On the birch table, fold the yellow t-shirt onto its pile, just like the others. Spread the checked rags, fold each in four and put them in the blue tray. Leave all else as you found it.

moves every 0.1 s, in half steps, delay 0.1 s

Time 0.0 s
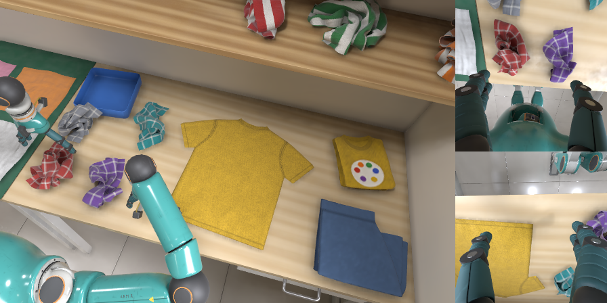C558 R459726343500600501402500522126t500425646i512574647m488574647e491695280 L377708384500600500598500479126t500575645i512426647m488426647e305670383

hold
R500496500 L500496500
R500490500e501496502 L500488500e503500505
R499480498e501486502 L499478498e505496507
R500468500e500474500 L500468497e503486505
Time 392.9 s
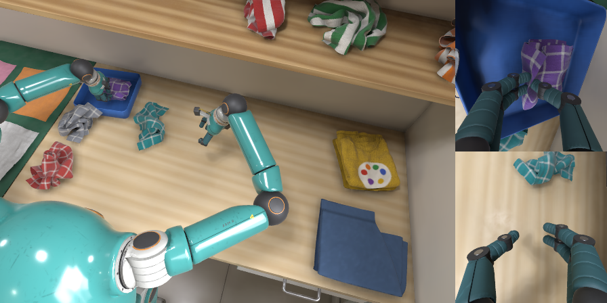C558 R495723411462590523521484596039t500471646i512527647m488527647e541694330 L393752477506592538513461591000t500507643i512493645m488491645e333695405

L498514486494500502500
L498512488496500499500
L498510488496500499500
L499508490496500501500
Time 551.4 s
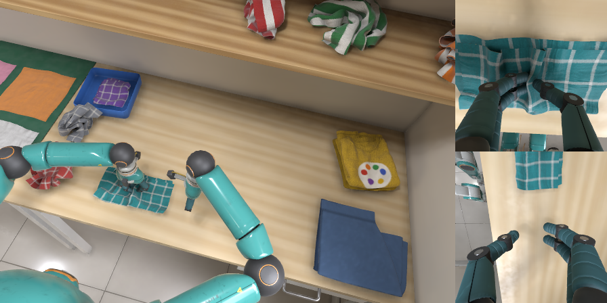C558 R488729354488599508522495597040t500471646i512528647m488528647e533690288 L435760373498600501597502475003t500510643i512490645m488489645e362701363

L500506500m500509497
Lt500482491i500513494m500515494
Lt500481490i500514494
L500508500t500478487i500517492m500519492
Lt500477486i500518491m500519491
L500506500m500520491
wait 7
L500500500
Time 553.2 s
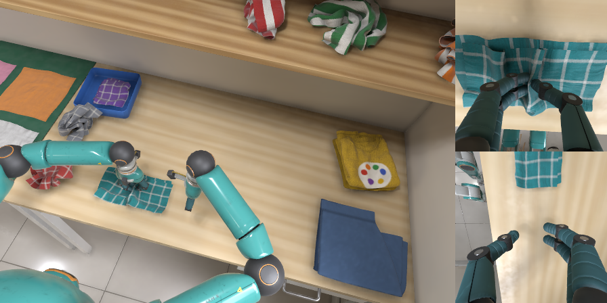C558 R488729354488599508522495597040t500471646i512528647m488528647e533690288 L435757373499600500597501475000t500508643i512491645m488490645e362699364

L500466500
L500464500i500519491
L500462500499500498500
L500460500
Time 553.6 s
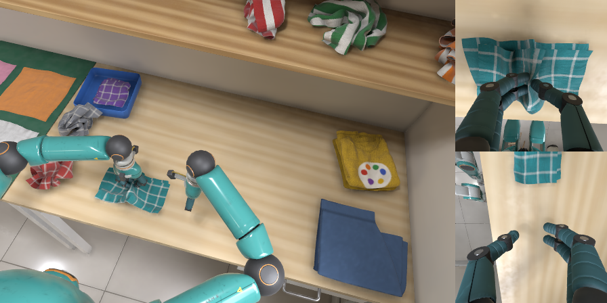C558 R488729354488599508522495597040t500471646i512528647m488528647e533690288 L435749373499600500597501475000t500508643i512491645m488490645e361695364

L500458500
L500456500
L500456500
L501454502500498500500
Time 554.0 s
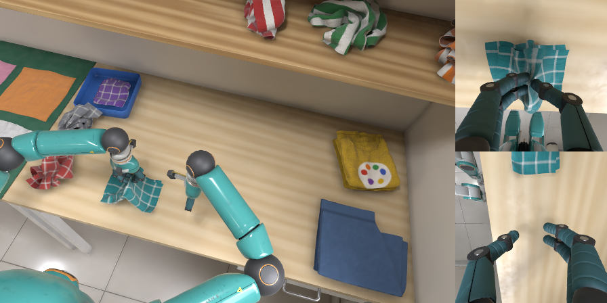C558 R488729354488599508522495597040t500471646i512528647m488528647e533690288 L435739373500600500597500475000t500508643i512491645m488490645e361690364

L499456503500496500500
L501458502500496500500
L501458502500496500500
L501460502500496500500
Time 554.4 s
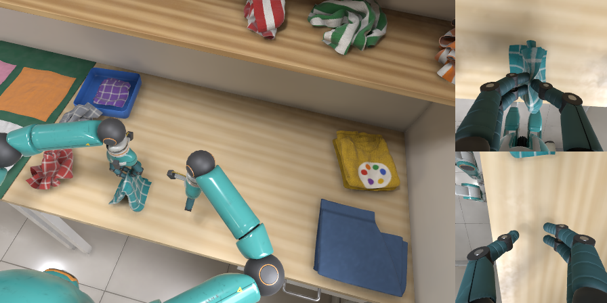C558 R488729354488599508522495597040t500471646i512528647m488528647e533690288 L435730373500600500597500478000t500508643i512491645m488490645e362685364

L499462504500496500500e501468497
L499466504500496500500e499460496
L499468503500496500500
L499474503
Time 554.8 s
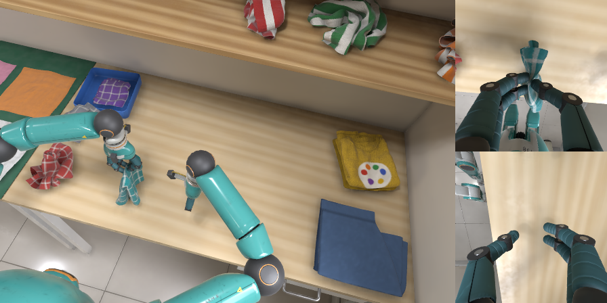C558 R488729354488599508522495597040t500471646i512528647m488528647e533690288 L435722374500600500598500481000t500508643i512491645m488491645e362678363

L499480503500498500500
hold
L500496500
hold
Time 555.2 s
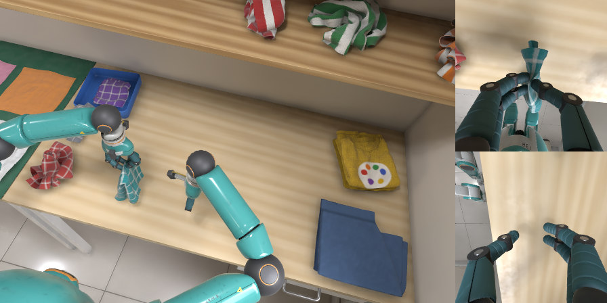C558 R488729354488599508522495597040t500471646i512528647m488528647e533690288 L435720374500600500598500482000t500508643i512491645m488491645e362676363

hold
hold
hold
hold
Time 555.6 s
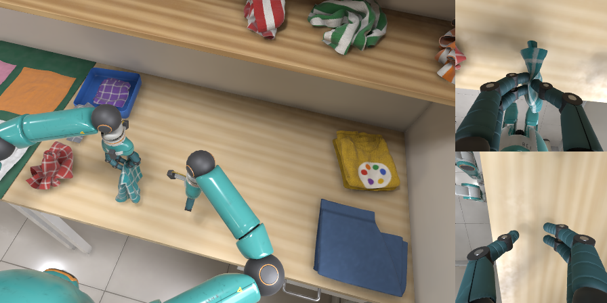C558 R488729354488599508522495597040t500471646i512528647m488528647e533690288 L435720374500600500598500482000t500508643i512491645m488491645e362676363

L499502498
hold
hold
hold
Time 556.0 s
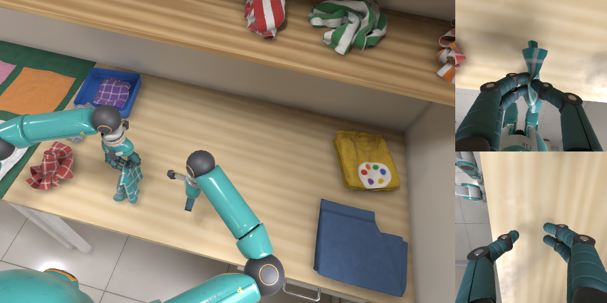C558 R488729354488599508522495597040t500471646i512528647m488528647e533690288 L435720374500600500598500482000t500508643i512491645m488491645e362676363

hold
hold
hold
hold
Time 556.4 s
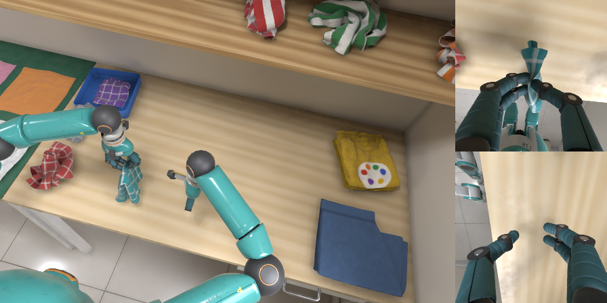C558 R488729354488599508522495597040t500471646i512528647m488528647e533690288 L435720374500600500598500482000t500508643i512491645m488491645e362676363

hold
hold
hold
hold
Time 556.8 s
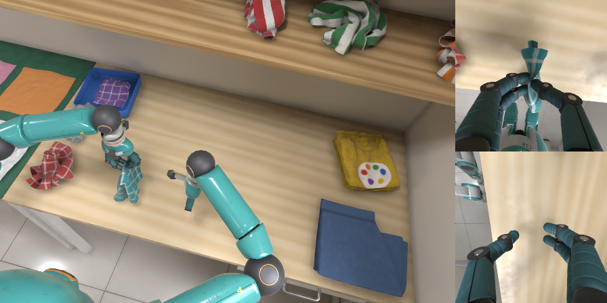C558 R488729354488599508522495597040t500471646i512528647m488528647e533690288 L435720374500600500598500482000t500508643i512491645m488491645e362676363

hold
hold
hold
hold
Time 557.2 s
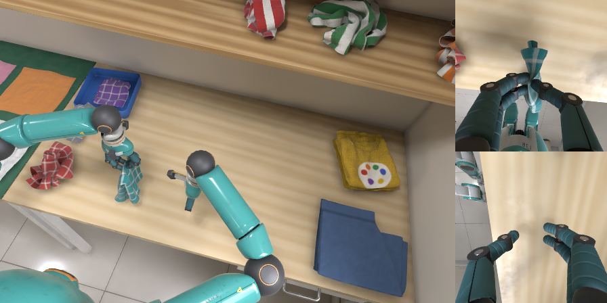C558 R488729354488599508522495597040t500471646i512528647m488528647e533690288 L435720374500600500598500482000t500508643i512491645m488491645e362676363

hold
hold
hold
hold
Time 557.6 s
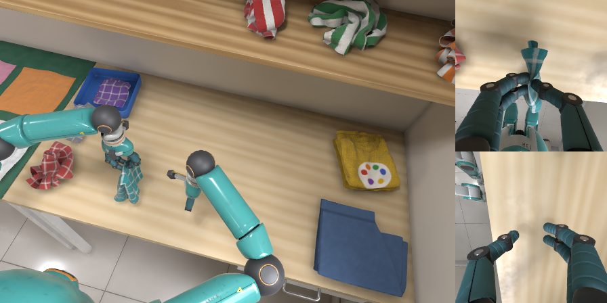C558 R488729354488599508522495597040t500471646i512528647m488528647e533690288 L435720374500600500598500482000t500508643i512491645m488491645e362676363

hold
L501500502500498500500
L495496504499494498500
L487494506499488496500
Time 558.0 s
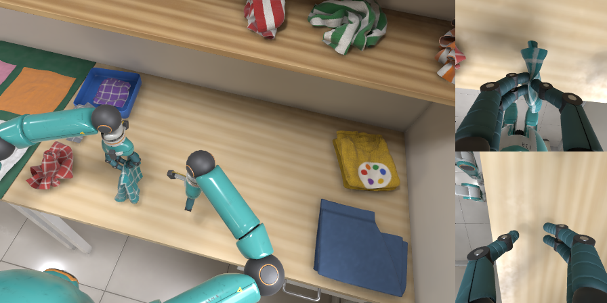C558 R488729354488599508522495597040t500471646i512528647m488528647e533690288 L435719375500600500599500483000t500508643i512491645m488491645e362676363

L482490510499484496500
L481490512501482496500
L479488513501480496500
L477488514500478494500
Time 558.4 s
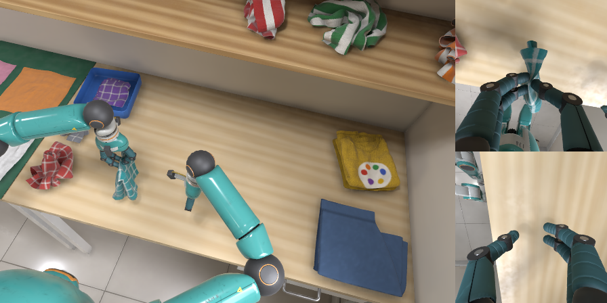C558 R488729354488599508522495597040t500471646i512528647m488528647e533690288 L430717377504600500600496497000t500508643i512491645m488491645e356676364

L473486515500476494500
L472486517500474494500
L470484518502472493500
L468484517501470491500
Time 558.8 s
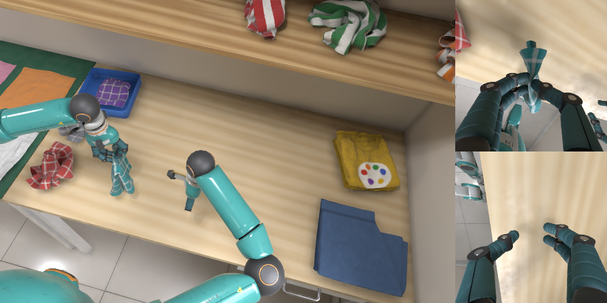C558 R488729354488599508522495597040t500471646i512528647m488528647e533690288 L425714381509600502598491516000t500508643i512491645m488491645e348675365

L466486517501470491500
L466486519502470493500
L464486520504470492500
L462486520504468492500
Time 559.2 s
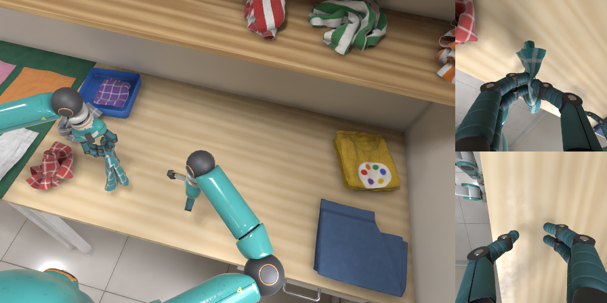C558 R488729354488599508522495597040t500471646i512528647m488528647e533690288 L418711384513599506593486535000t500508643i512491645m488491645e341675365

L462486520504468492500
L462486520503470491500
L462488520503470491500
L461490521504470492500
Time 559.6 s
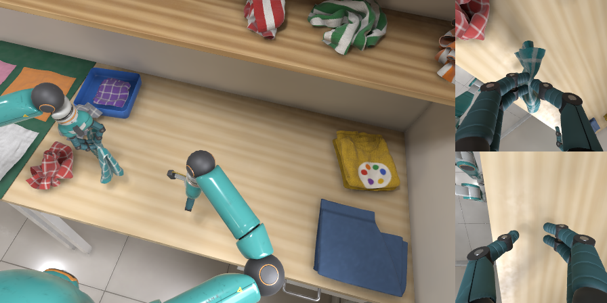C558 R488729354488599508522495597040t500471646i512528647m488528647e533690288 L409708389519597513579478557000t500508643i512491645m488491645e329674363

L462490520506470494500
L462490520508468493500
L462490518510468493500
L462490518510470493500
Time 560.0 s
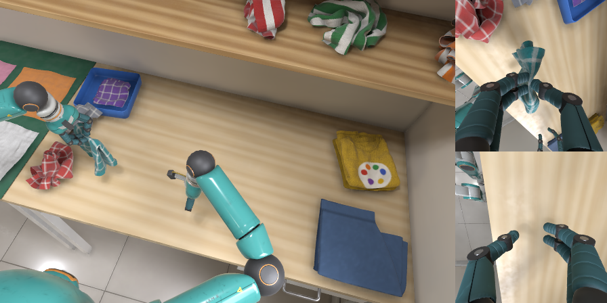C558 R488729354488599508522495597040t500471646i512528647m488528647e533690288 L402706393520596521564471571000t500508643i512491645m488491645e323673361

L464492518509472495500
L466492517509472495500
L468494517511472494500
L469494516511472494500e475492487
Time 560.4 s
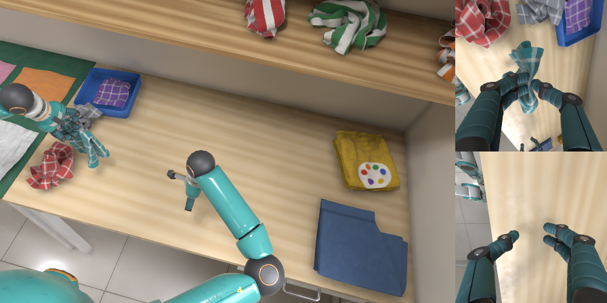C558 R488729354488599508522495597040t500471646i512528647m488528647e533690288 L394704398518593532546463580000t500508643i512491645m488491645e316673358

L471494514511474496500e479488488
L473494513510476497500
L476496512510480497500
L476498512508482498500
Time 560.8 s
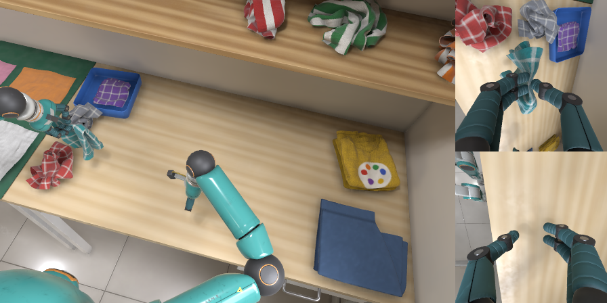C558 R488729354488599508522495597040t500471646i512528647m488528647e533690288 L387703401514589544528454584000t500508643i512491645m488491645e310671355

L480498509508484498500
L483498507506486498500
L491498505504492499500
hold
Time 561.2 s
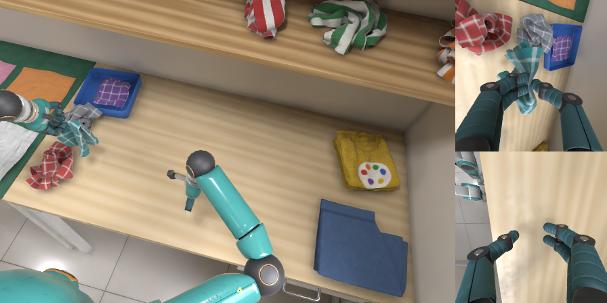C558 R488729354488599508522495597040t500471646i512528647m488528647e533690288 L384703403511587548519451585000t500508643i512491645m488491645e308671354

hold
hold
B504500500
B515501500
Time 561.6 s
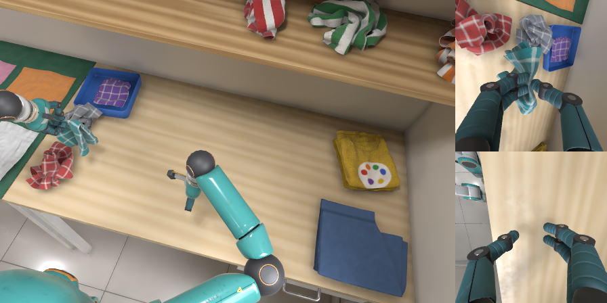C558 R488729354488599508522495597040t500471646i512528647m488528647e533690288 L384702403510587549519450585000t500508643i512491645m488491645e308671355

B529501501
B543502502
L502506508 B553503502
B557503501
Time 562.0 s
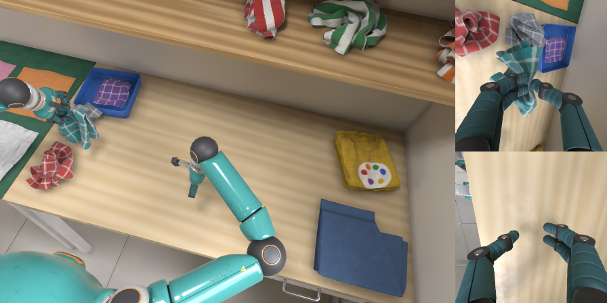C558 R491729371488599508521495598040t500471646i512528647m488528647e537690305 L387702420510587549519450585000t500508643i512491645m488491645e311671371

B556502501
B549502501
B538502501
B524501501
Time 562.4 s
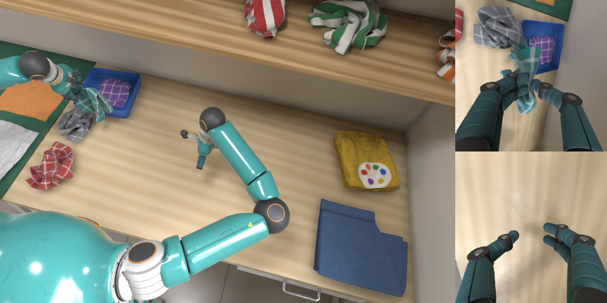C558 R495729394487599508521495598040t500471646i512528647m488528647e541690327 L391703442510587548519451585000t500508643i512491645m488491645e315671392

hold
hold
B500500500
hold
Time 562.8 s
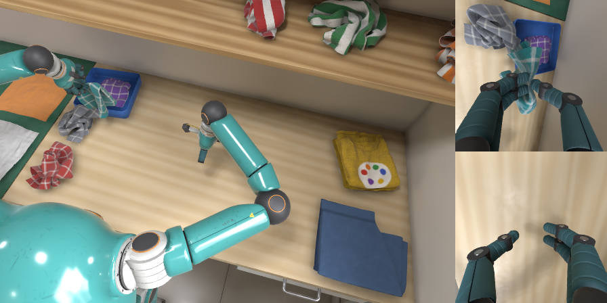C558 R496729395488599508521494598040t500471646i512528647m488528647e541690329 L391702442510587549518450585000t500508643i512491645m488491645e315671394

hold
hold
hold
hold
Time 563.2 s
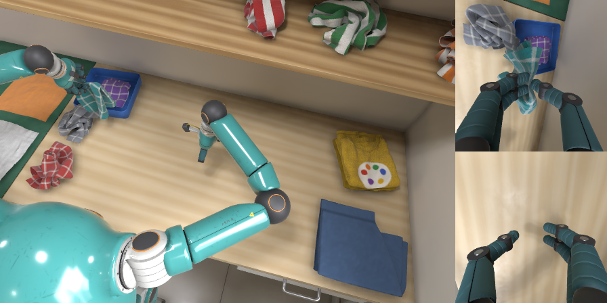C558 R496729396488599508521495598040t500471646i512528647m488528647e541690330 L391703443510587549518450585000t500508643i512491645m488491645e315671394

hold
hold
hold
hold
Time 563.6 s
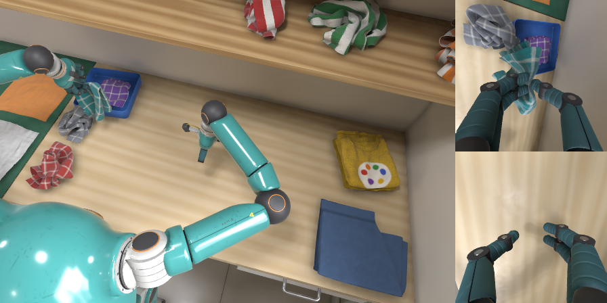C558 R496729396488599508521495598040t500471646i512528647m488528647e541690330 L391703444510587549518450585000t500508643i512491645m488491645e315671394

hold
hold
hold
hold
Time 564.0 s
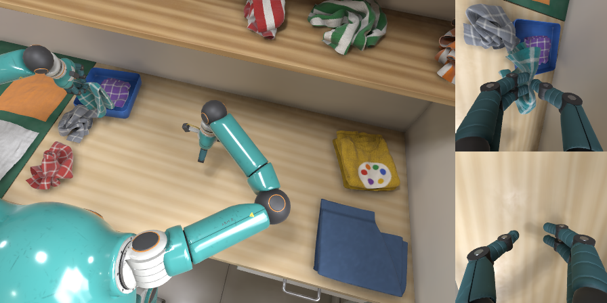C558 R496729396488599508521495598040t500471646i512528647m488528647e541690330 L391703444510587549518450585000t500508643i512491645m488491645e315671394

hold
hold
hold
hold
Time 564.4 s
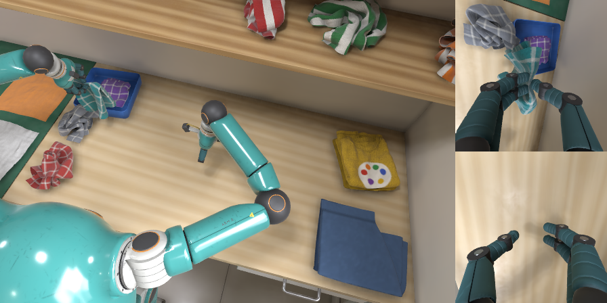C558 R496729396488599508521495598040t500471646i512528647m488528647e541690330 L391703444510587549518450585000t500508643i512491645m488491645e315671394

hold
hold
hold
hold
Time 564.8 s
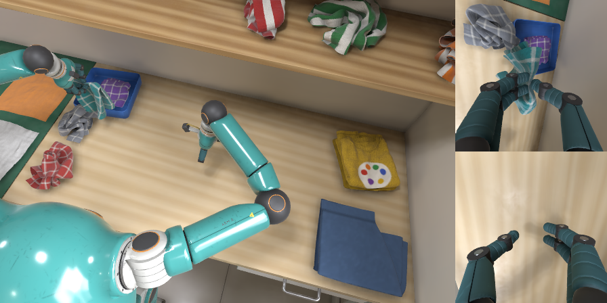C558 R496729396488599508521495598040t500471646i512528647m488528647e541690330 L391703444510587549518450585000t500508643i512491645m488491645e315671394

hold
hold
hold
hold
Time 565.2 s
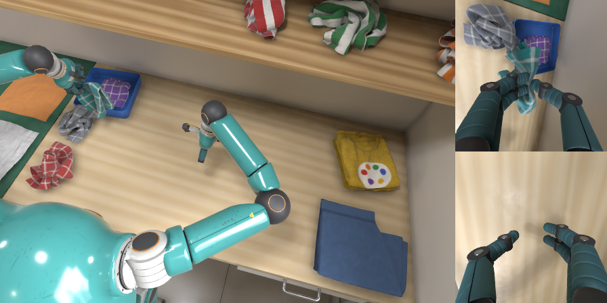C558 R496729396488599508521495598040t500471646i512528647m488528647e541690330 L391703444510587549518450585000t500508643i512491645m488491645e315671394

hold
hold
hold
hold
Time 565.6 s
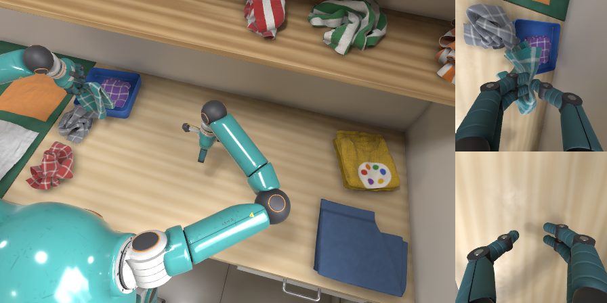C558 R496729396488599508521495598040t500471646i512528647m488528647e541690330 L391703444510587549518450585000t500508643i512491645m488491645e315671394

hold
hold
hold
hold
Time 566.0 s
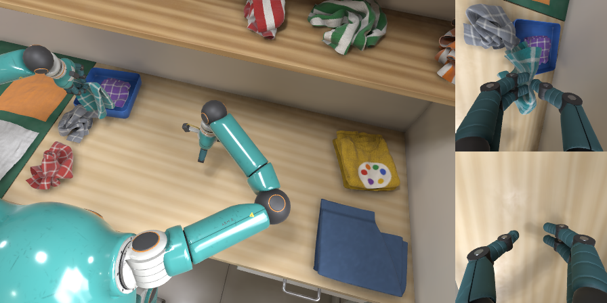C558 R496729396488599508521495598040t500471646i512528647m488528647e541690330 L391703444510587549518450585000t500508643i512491645m488491645e315671394

hold
hold
hold
hold
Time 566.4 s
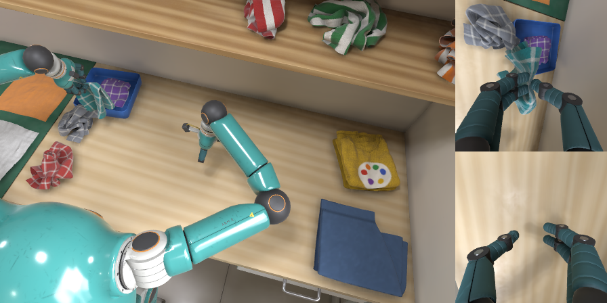C558 R496729396488599508521495598040t500471646i512528647m488528647e541690330 L391703444510587549518450585000t500508643i512491645m488491645e315671394

hold
hold
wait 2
L498502507502498499500
L498502513506498498500
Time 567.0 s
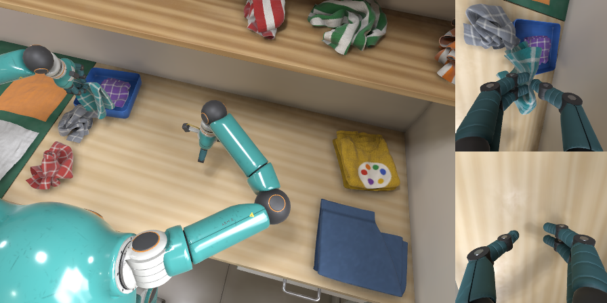C558 R496729396488599508521495598040t500471646i512528647m488528647e541690330 L391703444510586549518450585000t500508643i512491645m488491645e315671394

L498504520508498498500
L496504520508498500500
L496504522510496499500
L497504524510496499500
